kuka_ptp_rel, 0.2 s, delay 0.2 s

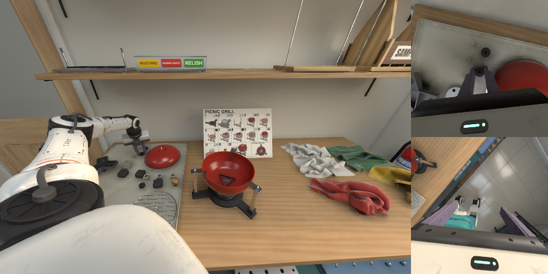R joints 153 35 -112 99 -38 101 -121, 336 -161 1258, 0 0 -100, 0 -100 0, 128. L joints 76 92 -102 48 97 -54 34, 268 855 871, 9 33 -94, 96 -26 0, 26. Torso joints 388. Base. Head 50 30. Camera 128 69 1382, 56 66 -50, 77 -64 0

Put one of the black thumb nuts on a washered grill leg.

L: PTP_REL {A1 2.15, A2 1.54, A3 3.79, A4 1.85, A5 -4.69, A6 -4.37, A7 1.31}
L: GRIP(13.5)
